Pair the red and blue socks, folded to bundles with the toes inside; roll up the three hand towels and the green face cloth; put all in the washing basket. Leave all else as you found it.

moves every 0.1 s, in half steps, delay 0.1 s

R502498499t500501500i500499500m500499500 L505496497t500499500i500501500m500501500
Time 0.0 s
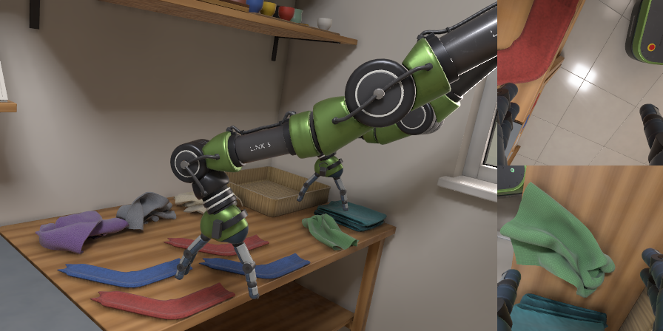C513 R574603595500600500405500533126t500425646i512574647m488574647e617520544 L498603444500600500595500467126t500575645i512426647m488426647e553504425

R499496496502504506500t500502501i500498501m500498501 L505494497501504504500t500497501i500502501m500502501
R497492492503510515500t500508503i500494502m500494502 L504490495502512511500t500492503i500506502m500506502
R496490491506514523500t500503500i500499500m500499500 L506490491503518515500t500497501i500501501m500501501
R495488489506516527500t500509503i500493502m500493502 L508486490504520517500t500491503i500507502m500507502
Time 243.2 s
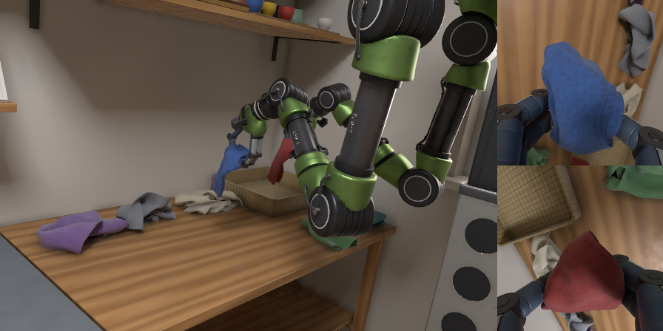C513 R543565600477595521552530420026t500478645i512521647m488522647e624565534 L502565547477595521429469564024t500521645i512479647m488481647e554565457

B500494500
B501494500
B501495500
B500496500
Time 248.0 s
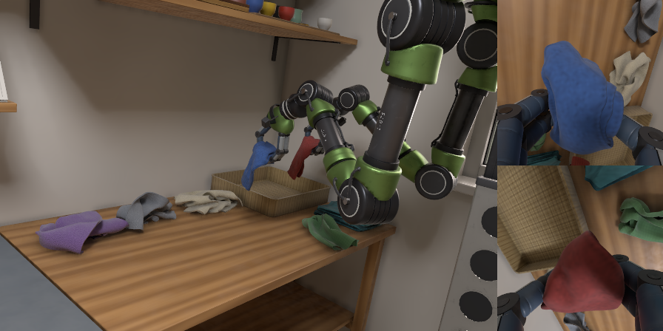C513 R562565624477595521552530420026t500478645i512521647m488522647e644565558 L521565571477595521429469564024t500521645i512479647m488481647e574565481

B500489500
B500490500
B501490500
B501491500
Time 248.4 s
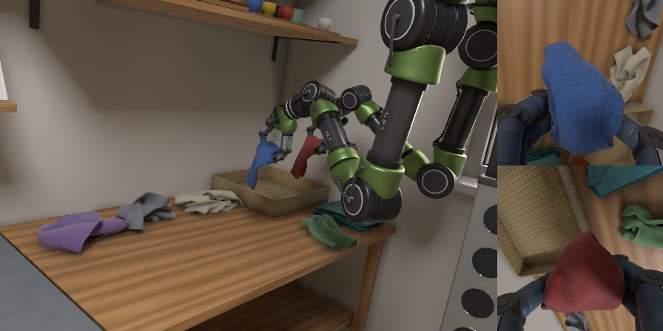C513 R565565628477595521552530420026t500478645i512521647m488522647e647565561 L524565575477595521429469564024t500521645i512479647m488481647e577565484

B500492500
B500493500
B500493500
B500494500
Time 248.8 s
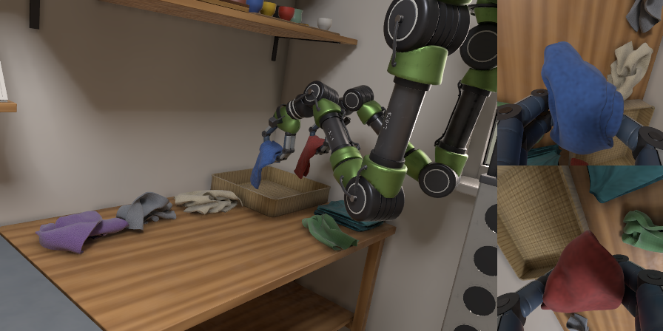C513 R567565630477595521552530420026t500478645i512521647m488522647e649565564 L526565577477595521429469564024t500521645i512479647m488481647e579565487

B500495500
B500497500
B500498500
hold
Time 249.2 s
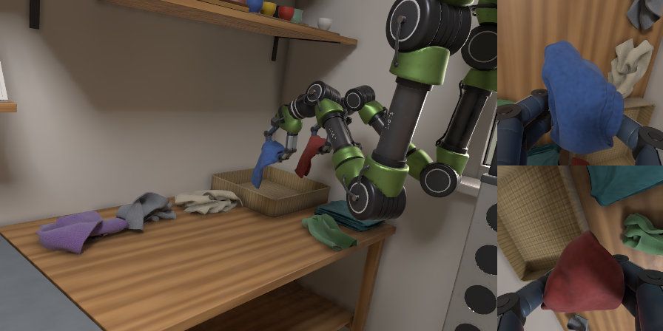C513 R569565632477595521552530420026t500478645i512521647m488522647e651565566 L528565579477595521429469564024t500521645i512479647m488481647e580565489

B501498500
B501496500
B500494500
B500493500
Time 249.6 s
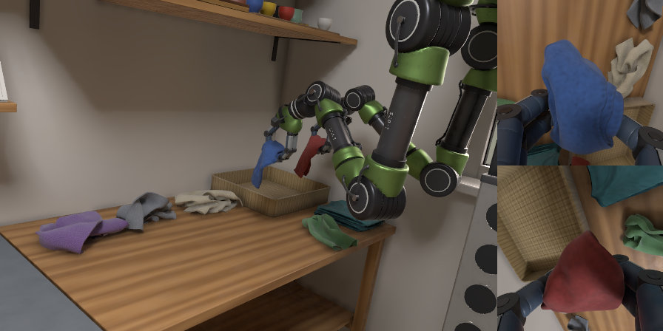C513 R569565632477595521552530420026t500478645i512521647m488522647e651565567 L528565580478595521429469564024t500521645i512479647m488481647e581565490

B500491500
B500491500
B500492500
B501493500
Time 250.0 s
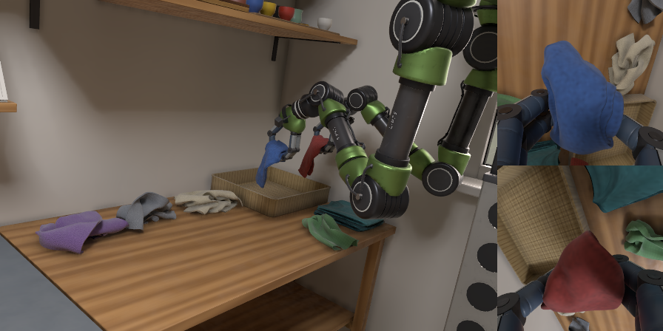C513 R572565635477595521552530420026t500478645i512521647m488522647e653565569 L531565583477595521429469564024t500521645i512479647m488481647e583565492

B501495500
hold
hold
hold
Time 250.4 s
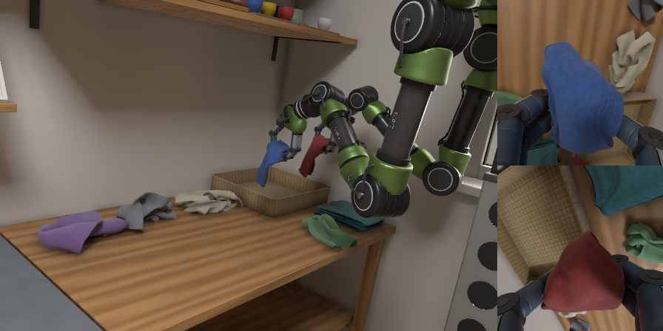C513 R573565637477595520552530420026t500478645i512521647m488522647e655565571 L532565584477595521429469564024t500521645i512479647m488481647e584565494

hold
hold
hold
hold
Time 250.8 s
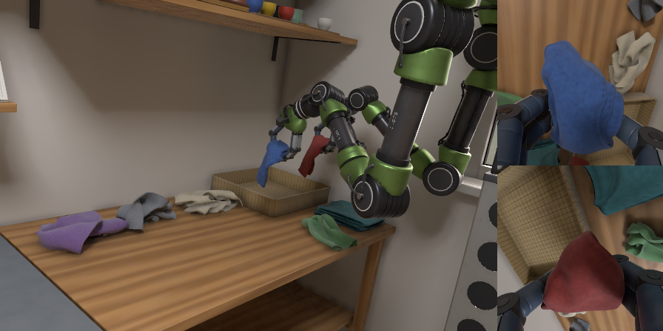C513 R573565637477595521552530420026t500478645i512521647m488522647e655565571 L532565584477595521429469564024t500521645i512479647m488481647e584565494

R501502498 L501502498
R501510498e499512502 L501512498e499512502
R502526497e499530502 L502526497e499530502
R501544498e500546500 L501544498e499546502
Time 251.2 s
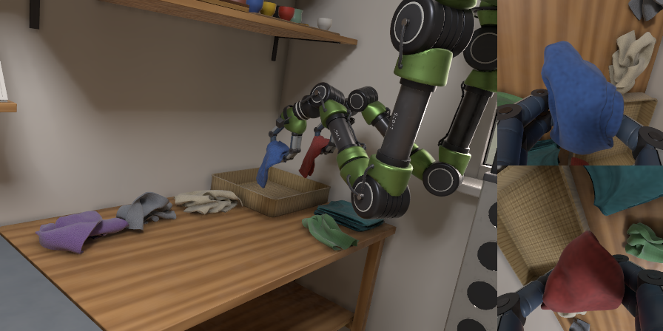C513 R573567637477595521552530420026t500478645i512521647m488522647e655565571 L532567584477595521429469564024t500521645i512479647m488481647e584565494

R501558498e504552498 L501558498e502552497
R501560498e504552498 L501560498e502552497
R501558498e504552498 L501558498e502552497
R501552498e500552500 L501552498e500552500
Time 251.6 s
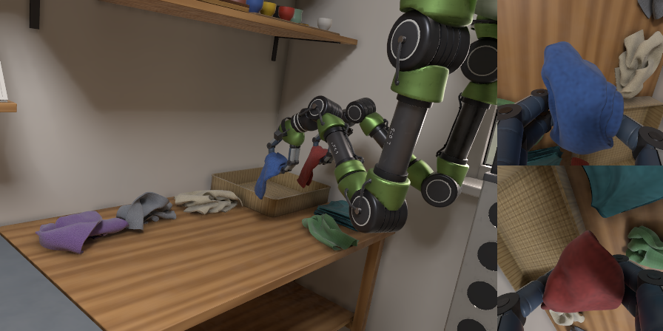C513 R573576637477595521552530420026t500478645i512521647m488522647e655573570 L532576584477595521429469564024t500521645i512479647m488481647e585573493

R501550498e499552502 L501552498e500552500
R501550498e499552502 L501550498e499552502
R501550498e499552502 L501550498e499552502
R501550498e499552502 L501548498e499552502
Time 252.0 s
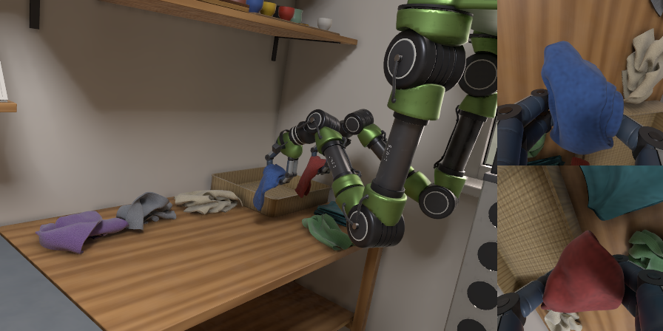C513 R573586637477595521552530420026t500478645i512521647m488522647e655582570 L532586584477595521429469564024t500521645i512479647m488481647e585582493

R501542498e495552504 L501542498e497552505
R501528498e492542505 L501528498e497542508
hold
hold
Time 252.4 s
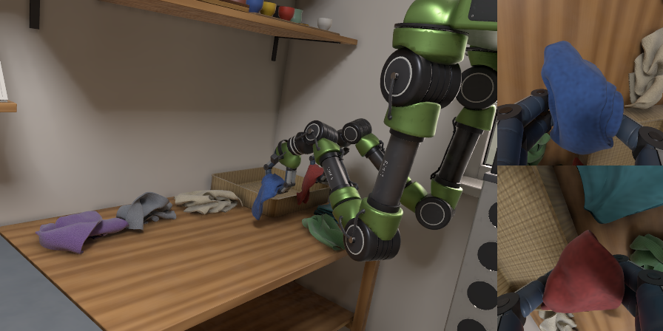C513 R573593637477595521552530420026t500478645i512521647m488522647e655591571 L532593584477595521429469564024t500521645i512479647m488481647e585591494

hold
hold
R502466501
R500434504
R494414510500498500500 L501500498
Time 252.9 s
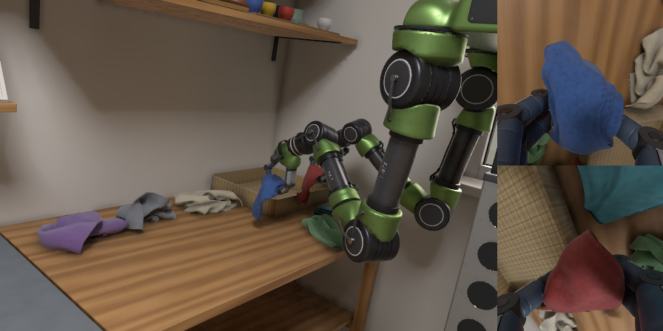C513 R573592637477595521552530420026t500478645i512521647m488522647e654592571 L532593584477595521429469564024t500521645i512479647m488481647e584592494

R486418517
R473438530
R462460545503498499500
R452480557
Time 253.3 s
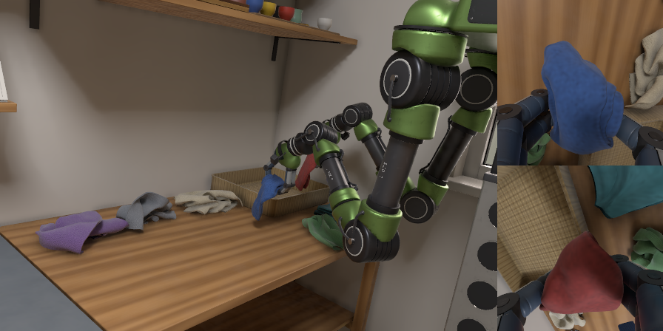C513 R570578640477595520552530420026t500478645i512521647m488522647e644590579 L532593584477595521429469564024t500521645i512479647m488481647e584592494

R445490564502496501500
R441496567502496501500
R440498568
R440498568503498502500
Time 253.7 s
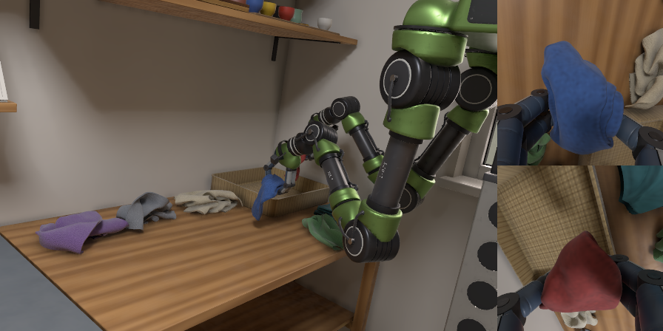C513 R561576651477595521554530421026t500478645i512521647m488522647e635586587 L532593584477595521429469564024t500521645i512479647m488481647e584592494

R440498568503498502500
R440498568503498502500
R440498568
R440498568503498502500
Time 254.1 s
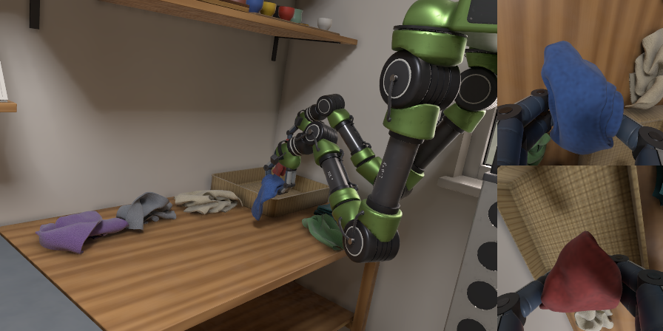C513 R550576663476595522555531422026t500478645i512521647m488522647e627581594 L532593584477595521429469564024t500521645i512479647m488481647e584592494

R440498568503496502500
R440498568
R441498567
R443502563503498502500
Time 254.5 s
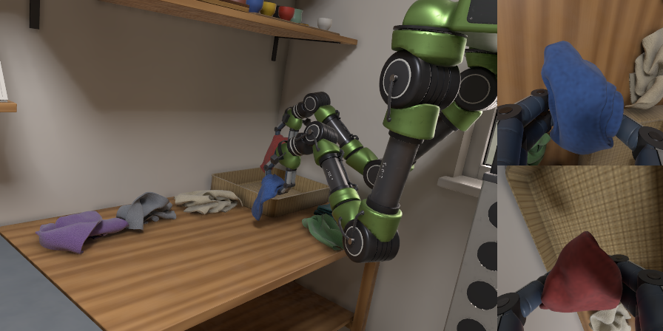C513 R539576675476594522556532424026t500478645i512521647m488522647e619574602 L532593584477595521429469564024t500521645i512479647m488481647e584592494

R450510556503496502500
R463528543500498500500
R477548528499498497500
R488564516498500496500
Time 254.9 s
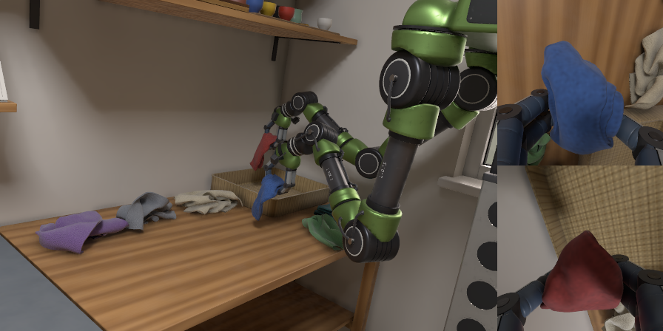C513 R530578686475594522557533425026t500478645i512521647m488522647e614567608 L532593584477595521429469564024t500521645i512479647m488481647e585592494

R495574508496500495500
R495576504496500495500
R494574498496500495500
R486570489496500495500
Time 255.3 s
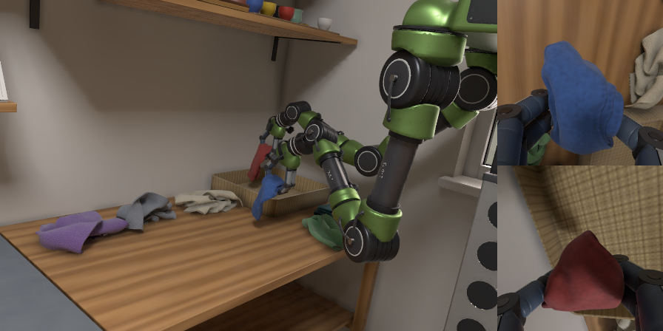C513 R528590688478596520558529424026t500478645i512521647m488522647e613566609 L532593584477595521429469564024t500521645i512479647m488481647e585592494

R480564480496498495500
R472558473
R470552469498496496500
R469546466
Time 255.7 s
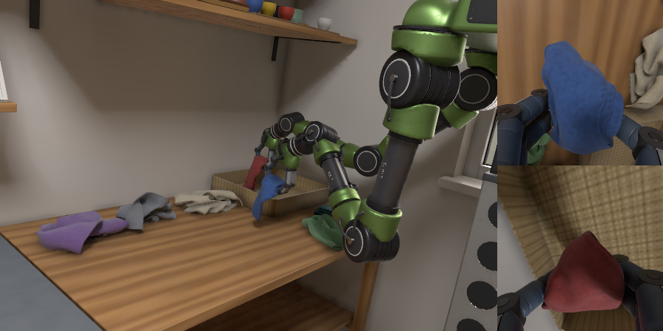C513 R525602686481597517560525424026t500478645i512521647m488522647e612566608 L532593584477595521429469564024t500521645i512479647m488481647e585592494

R471542467499498497500
R471538467499498497500
R472534470498498499500
R473532468498498499500
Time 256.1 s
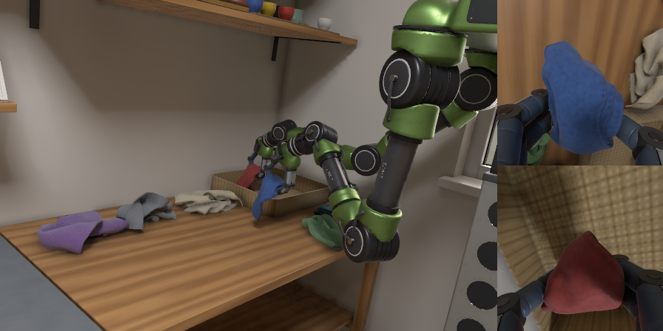C513 R520610681483597516561523424026t500478645i512521647m488522647e609565606 L532593584477595521429469564024t500521645i512479647m488481647e585592494

R473530468
R473528468
R472524470
R473522468498500499500
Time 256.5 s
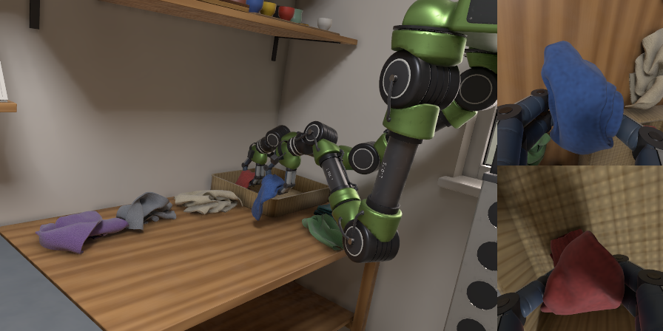C513 R515616676483597515562522425026t500478645i512521647m488522647e606563604 L532593584477595521429469564024t500521645i512479647m488481647e585592494

R473520471
R474518469
R475516472498500499500
R482510479
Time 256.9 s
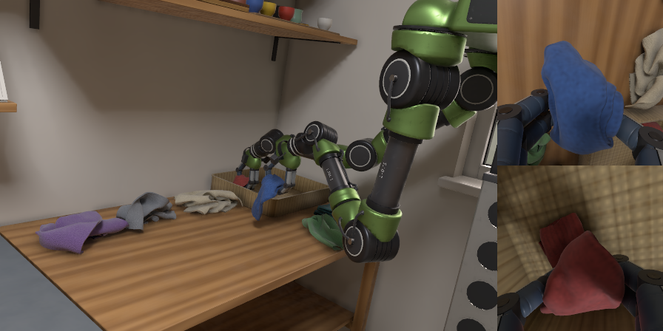C513 R510620670484598514562521425026t500478645i512521647m488522647e603561603 L532593584477595521429469564024t500521645i512479647m488481647e585592494

hold
hold
hold
hold
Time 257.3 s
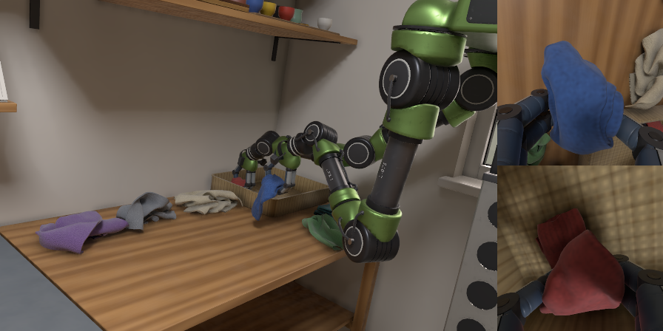C513 R507622668484598514562521424026t500478645i512521647m488522647e601559603 L532593584477595521429469564024t500521645i512479647m488481647e585592494

hold
R503498499
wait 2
R503498499501500498500t500499501i500501500m500501500
R503500499499498497500t500498501i500502500m500502500
R501500498498498496500t500491501i500509500m500508500
Rt500496500i500504500m500503500
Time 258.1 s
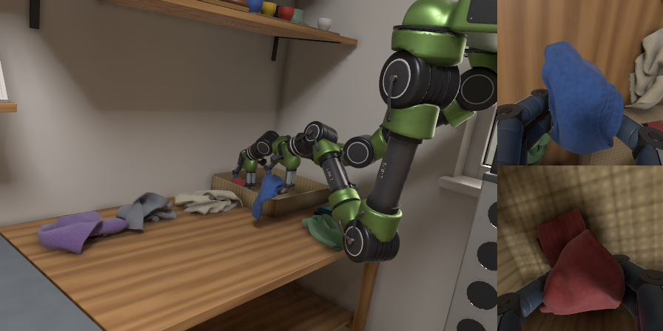C513 R507622668485598514563520425029t500476646i512522647m488523647e600559603 L532593584477595521429469564024t500521645i512479647m488481647e585592494

R499500497498500496500t500492500i500508500m500508500
Rt500498500i500503500m500503500
Rt500494500i500507500m500507500
hold
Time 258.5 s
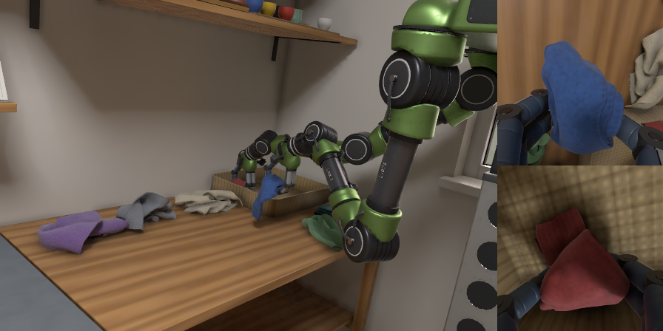C513 R507622668487598512563518425043t500469646i512530647m488530647e599556604 L532593584477595521429469564024t500521645i512479647m488481647e585592494

hold
Rt500498500
hold
Rt500497500i500502500m500503500
hold
Rm500502500
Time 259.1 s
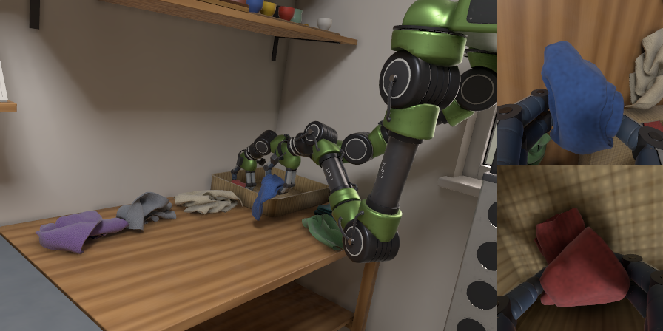C513 R507622668487598512563518425052t500465646i512534647m488534647e599556604 L532593584477595521429469564024t500521645i512479647m488481647e585592494

hold
Rt500497500i500503500m500503500
hold
Rm500502500
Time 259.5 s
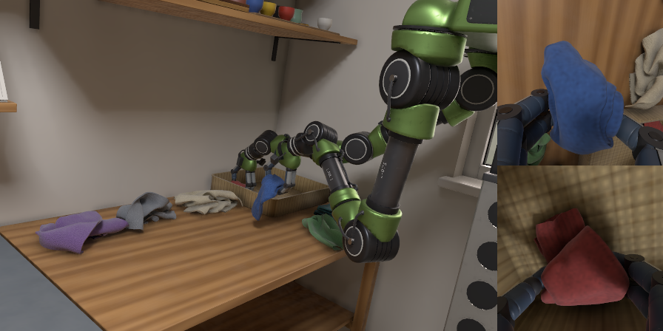C513 R507622668487598512563518425058t500462646i512537647m488537647e599556604 L532593584477595521429469564024t500521645i512479647m488481647e585592494

hold
Rt500497500i500503500m500503500
hold
R503496499m500502500
hold
Rt500498500i500503500m500503500
Rt500498500
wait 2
Rt500497500i500503500m500503500
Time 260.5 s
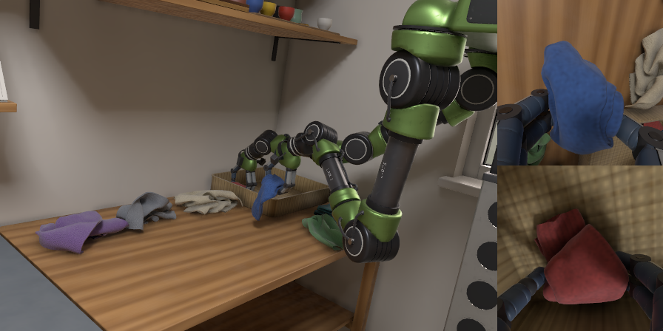C513 R507622668487598512563518425069t500456646i512543647m488543647e599556604 L532593584477595521429469564024t500521645i512479647m488481647e585592494

R502496497
Rm500502500
hold
Rt500497500i500503500m500503500
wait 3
Rt500497500i500503500m500502500
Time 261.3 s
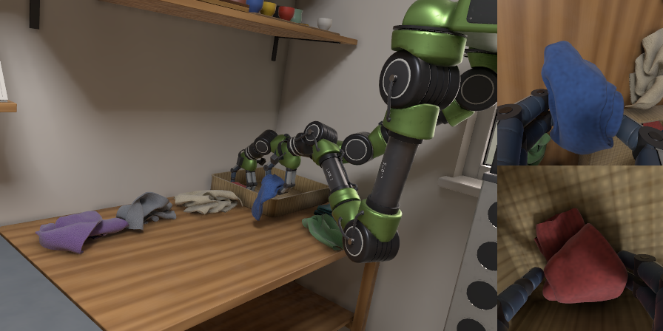C513 R507622668487598512563518425079t500451646i512547647m488548647e599557604 L532593584477595521429469564024t500521645i512479647m488481647e585592494

R503496499m500502500
Rt500496500i500505500m500504500
hold
Rt500496500i500504500m500505500
R501496498
Rt500495500i500504500m500505500
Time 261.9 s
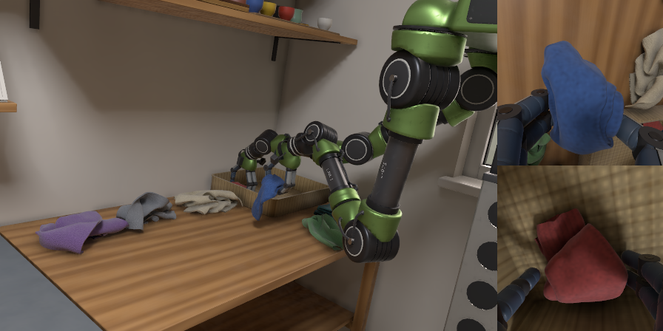C513 R507622668487598512563518425088t500447646i512552647m488552647e599557604 L532593584477595521429469564024t500521645i512479647m488481647e585592494

hold
hold
hold
R504494498
R504486498
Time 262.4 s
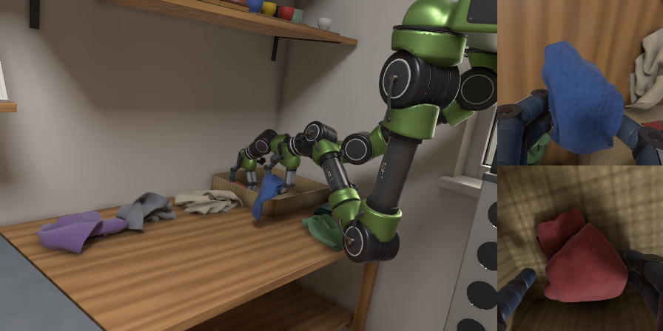C513 R507621668487598512563518425097t500442646i512556647m488556647e599556604 L532593584477595521429469564024t500521645i512479647m488481647e585592494

R506476499
R506468499
R506466499
R504466498
